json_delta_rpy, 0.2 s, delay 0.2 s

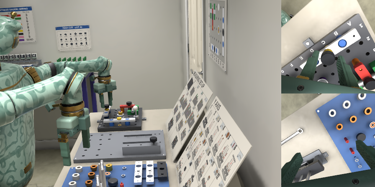R 447 -238 167, -1 0 -100, 17 99 0, 110. L 342 550 64, 0 0 -100, 68 73 0, 37. Base. Camera 785 -1147 599, -15 95 -27, 99 14 -6

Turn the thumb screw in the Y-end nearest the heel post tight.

{"left": {"position": {"x": -0.5, "y": -0.2, "z": 0.7}, "rotation": {"roll": 0.1, "pitch": 0.1, "yaw": 23.6}}}
